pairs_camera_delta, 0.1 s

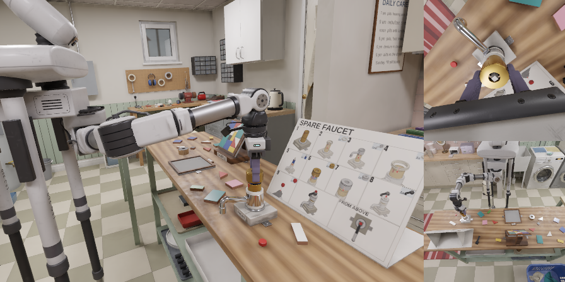R 130 100 742, 5 96 26, 6 -27 96, 50. Base. Camera 439, -6 -96 -26

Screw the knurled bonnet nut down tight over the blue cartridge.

position x=+0 y=+7 z=+2 grip=-10 | base forward=+0 left=+0 turn_left=+0.0
